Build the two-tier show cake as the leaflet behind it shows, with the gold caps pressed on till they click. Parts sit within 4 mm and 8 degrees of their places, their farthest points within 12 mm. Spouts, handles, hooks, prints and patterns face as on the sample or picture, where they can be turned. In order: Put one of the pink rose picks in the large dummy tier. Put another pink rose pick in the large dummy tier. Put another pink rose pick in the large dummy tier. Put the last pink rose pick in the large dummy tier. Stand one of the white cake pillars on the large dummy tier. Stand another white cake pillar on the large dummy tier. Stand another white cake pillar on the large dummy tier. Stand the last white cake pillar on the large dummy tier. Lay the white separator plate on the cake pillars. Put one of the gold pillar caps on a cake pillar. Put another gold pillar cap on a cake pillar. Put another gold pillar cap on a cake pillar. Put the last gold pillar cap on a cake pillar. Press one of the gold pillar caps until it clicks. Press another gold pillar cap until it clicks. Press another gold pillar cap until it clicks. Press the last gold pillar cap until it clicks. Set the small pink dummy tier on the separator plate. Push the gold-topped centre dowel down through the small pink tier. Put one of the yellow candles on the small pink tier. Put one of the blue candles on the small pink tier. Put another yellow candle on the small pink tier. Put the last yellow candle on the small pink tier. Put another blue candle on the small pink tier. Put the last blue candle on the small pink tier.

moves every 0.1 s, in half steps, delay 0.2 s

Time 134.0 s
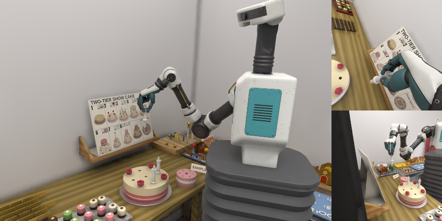C514 R477580560491600500400491496006t517534624i523553625m506557626r490543556l478542551e551596545

R480556390500460500500
R479560393500460500500
R481566397500460500500
R482572403500460500500
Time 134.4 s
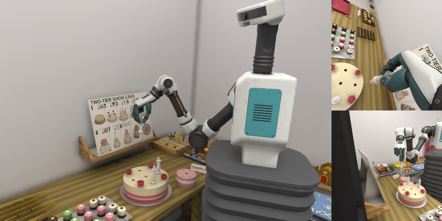C514 R473589540492600497405491471006t517534624i524553625m506557626r490543556l478542551e546603527

R485580411502460499500
R486588420500460500500
R490598438500462500500
R493600455500464500500
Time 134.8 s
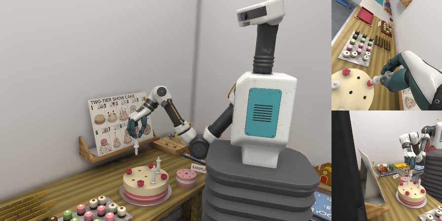C514 R470602522493600495415492447006t517534624i524553625m506557626r490543556l478542551e545607508

R498586473501472502500t496514495
R501564486501482502500t496516494m499487493
R501534494501492502500t496515495
Rt497514495
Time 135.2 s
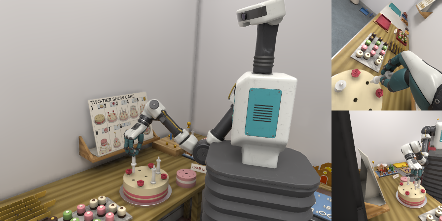C514 R468622513495600494431492428006t516534624i524553625m506557626r490543556l478542551e549611502

hold
R501500494500500500500i500499500
hold
R503504493501500502500
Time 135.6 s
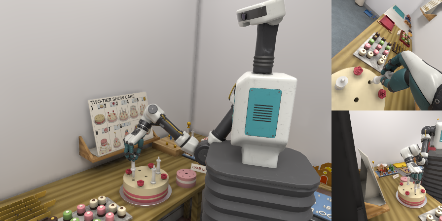C514 R468624513495600494433492427006t516534624i523553625m505557625r490543556l478542551e550611502

R507510489505500504500
R508518486506500506500
R505526490
R503532493
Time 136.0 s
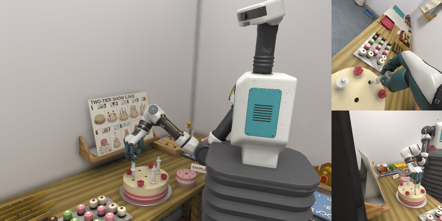C514 R469625512493600495433492427006t516534624i524553625m505557625r490543556l478542551e552612500

R502540496
R502544496
R505552497t497515495i499498499
R505554497t497517494i499496498m501486493
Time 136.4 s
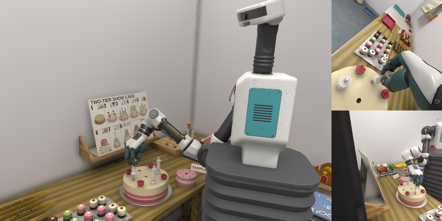C514 R469630512491600496433492426006t516534623i524553625m505557625r490543556l478542551e553613499

R504550495t497519493m501485493
R504538495t498520492i499495498
R504526495i499496499m498485493
Ri499497499m497485493
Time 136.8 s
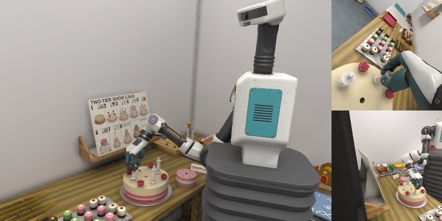C514 R469637512491600496433491426006t515534623i524552624m507558625r490543556l478542551e556614499

hold
R505518497
R505516497t500515495i499498499m499488494
R502508496t500505499i500499500m499495499
R502500496t500499500i500501500m500501500
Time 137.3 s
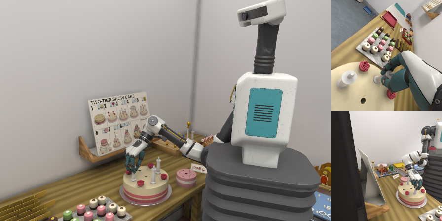C514 R469638512491600496433491427006t514535623i524552625m507559626r490543556l478542551e557614499

R500498496t500497500i500503500m500503500
Rt500495500i500505500m500504500
Rt500489500i501516500m500509499r500498503l500499504
Rt501490500i500515500m500507499r500499503l500499503
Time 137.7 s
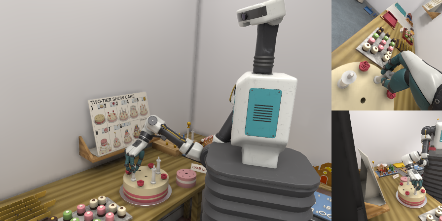C514 R469638512492600496433492426012t514532623i524555625m507562626r490543556l478542551e556614499

R502500496t501496501i500510501r500498506l501498506
Rm499501500r500499503l500500503
Rl500500503
Rr500500502l500500502
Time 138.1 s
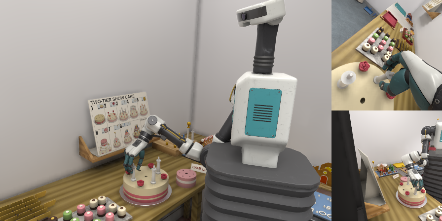C514 R469637512492600496433492426030t515524624i524569626m507569625r490541561l479540556e556614499

Rm500499500
R500504496r500500502
R499504494r500500502l500500501
Rr500500502
hold
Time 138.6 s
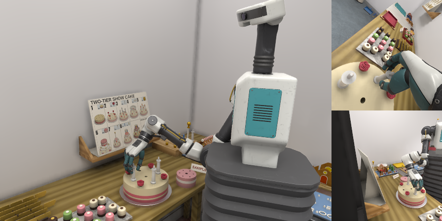C514 R469638512492600496433492426029t515525624i524569626m506568625r490541563l478540558e556614499

Rr500499501
Rr500499501l501499501
R502494496
R502480496
R501460497
